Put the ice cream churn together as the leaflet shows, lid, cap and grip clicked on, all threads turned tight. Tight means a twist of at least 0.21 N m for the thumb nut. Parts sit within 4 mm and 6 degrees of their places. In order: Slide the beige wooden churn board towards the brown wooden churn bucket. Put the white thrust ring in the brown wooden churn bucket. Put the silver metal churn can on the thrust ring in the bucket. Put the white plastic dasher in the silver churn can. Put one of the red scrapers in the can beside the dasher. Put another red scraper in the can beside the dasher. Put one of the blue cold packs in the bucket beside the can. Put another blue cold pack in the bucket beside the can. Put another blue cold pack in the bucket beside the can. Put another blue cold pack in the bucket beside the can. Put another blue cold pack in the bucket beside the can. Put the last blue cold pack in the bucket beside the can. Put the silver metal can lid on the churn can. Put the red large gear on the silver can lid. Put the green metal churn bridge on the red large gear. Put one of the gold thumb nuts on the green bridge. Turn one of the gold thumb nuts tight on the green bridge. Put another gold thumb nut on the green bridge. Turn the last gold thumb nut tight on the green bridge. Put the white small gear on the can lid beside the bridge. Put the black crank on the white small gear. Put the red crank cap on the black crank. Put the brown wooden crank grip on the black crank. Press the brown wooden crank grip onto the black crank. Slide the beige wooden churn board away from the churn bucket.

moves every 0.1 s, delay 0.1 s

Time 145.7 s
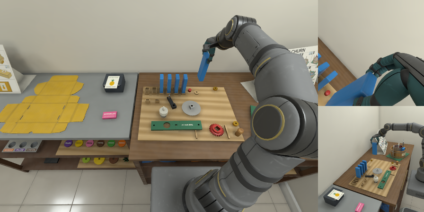C552 R557587387499599514493486599043t513511605i520566605m505566605e554547277 E500552

R560500473500497500500e512500488
R560500473
R561499473499498500500
R560500473499498500500
R559500473499498500500
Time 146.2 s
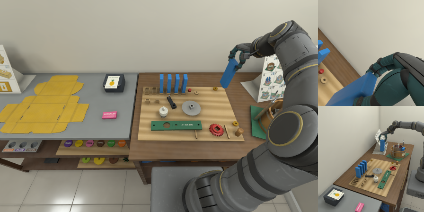C552 R580588376499599514490486598043t513511605i520566605m505566605e558547271 E500552

R560500473499498500500
R560500473500498500500
R560500473500498500500
R560500473500498499500
R560500474499498499500
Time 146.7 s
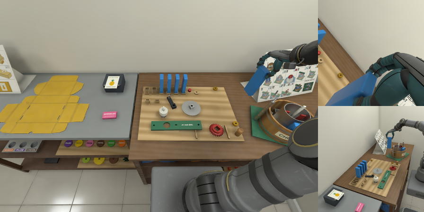C552 R609588363498599513486487598043t513511605i520566605m505566605e569551269 E500552

R559500474499498500500
R559500474499498500500
R559502474500498500500t501523495i500489498m499489497
R556509475500498499500
R550521478
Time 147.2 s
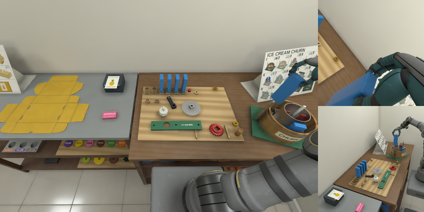C552 R635588351498599513483487598043t513511605i520566605m505566605e585561272 E500552

R534537485
R518550492500499500500
R506549497e507504483
R501538499e504502486
R499521500e502501491
